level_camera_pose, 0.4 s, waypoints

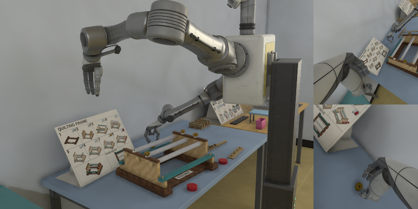R -47 690 1944, 0 100 -1, -96 0 26, 34, tips 14 26 134, 26 76 135, 6 76 135, -11 44 71. L -243 209 1180, 0 100 0, 37 0 -93, 28, tips 15 -28 134, 25 -73 135, 7 -73 135, -11 -73 131. Base. Camera 739, -1 22 98, 100 3 0
R488672736500600499404500526034t500500500i500500500m500500500r500500500 L439552545500600500537500407028t500500500i500500500m500500500r500500500 B500500500

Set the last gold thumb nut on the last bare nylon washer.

R488681736500600500404500526035 Lt500501501
